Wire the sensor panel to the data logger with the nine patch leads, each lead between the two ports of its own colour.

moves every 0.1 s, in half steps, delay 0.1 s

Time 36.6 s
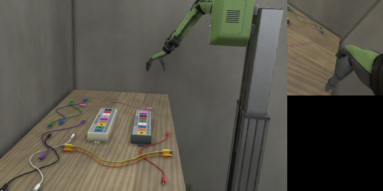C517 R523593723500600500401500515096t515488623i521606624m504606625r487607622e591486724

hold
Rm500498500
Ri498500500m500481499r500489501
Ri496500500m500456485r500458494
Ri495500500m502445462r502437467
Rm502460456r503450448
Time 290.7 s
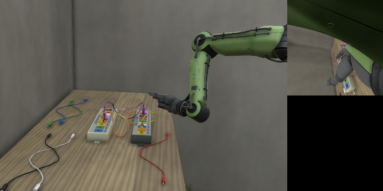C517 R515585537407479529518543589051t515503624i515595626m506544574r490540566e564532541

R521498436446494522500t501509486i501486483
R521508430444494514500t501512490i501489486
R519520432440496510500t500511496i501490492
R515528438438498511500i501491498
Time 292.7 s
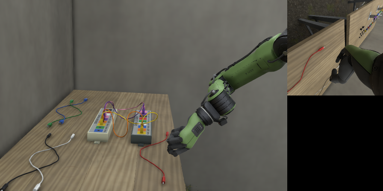C517 R526607467426550544476541412014t517527607i517567608m506544575r490540566e586572537

R503490422440514492500
R503486422440514490500
R503482422440514488500
R505478422440514488500
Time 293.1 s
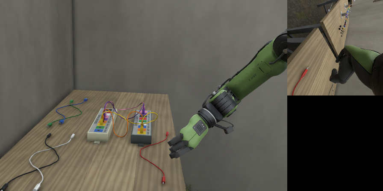C517 R527606450433570524466500406014t517527607i517567608m506544575r490540566e590582529

R505474422442512486500
R505472424442512486500
R503470426442512484500
R505466428442510482500
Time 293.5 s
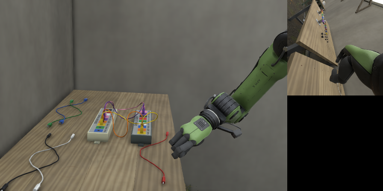C517 R528601431442581496455464418014t517527607i517567608m506544575r490540566e595592518

R505464428442510480500
R505464434446508480500
R506464442452506482500
R506470456462504486500
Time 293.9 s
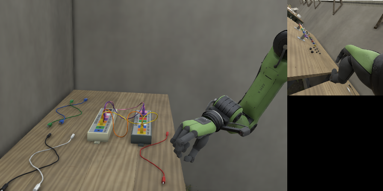C517 R530593415452580465443441443014t517527607i517567608m506544575r490540566e599599505

R506478468472502490500
R504488484484502494500
hold
hold
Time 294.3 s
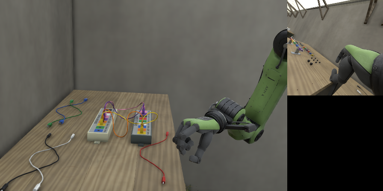C517 R531588407457575449437435458014t517527607i517567608m506544575r490540566e602602498

R500500500
B500500499
B498500496
B495500489
B491500479
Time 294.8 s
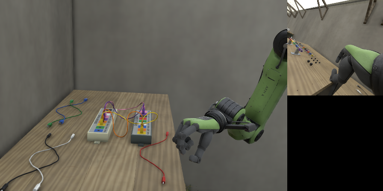C517 R531588407457575449436435459014t517527607i517567608m506544575r490540566e602602498

B486500469
R502498504 B482501460
R502498504 B479501449
R500500504 B476502441
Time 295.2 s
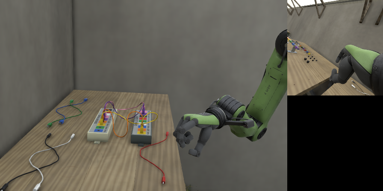C517 R532588419454575452434435462014t517527607i517567608m506544575r490540566e609601505

B472502435
B469503428
B466504422
B464504419
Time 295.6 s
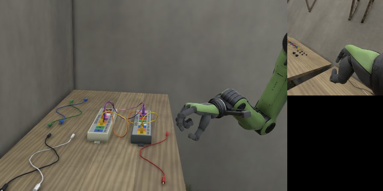C517 R536588448447575460429435473014t517527607i517567608m506544575r490540566e625601521

R502498502 B462504418
B460505416
B458505413
B457505414
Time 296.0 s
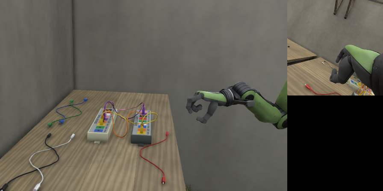C517 R549588489439575473425435491014t517527607i517567608m506544575r490540566e653601539

B457506415
B457506415
B458505419
B459505422
